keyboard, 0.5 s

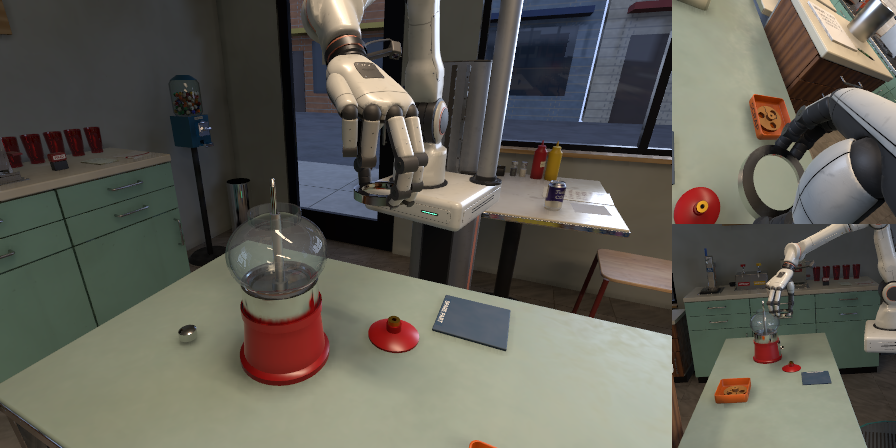R 69 157 545, 0 100 -3, 41 -3 -91, 83, tips 21 14 177, 34 119 178, 9 118 178, -14 60 80, -31 60 72. Base. Camera 450, 0 38 93, 100 1 0

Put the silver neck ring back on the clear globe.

> a99 r61 s18 k1 e15 x15
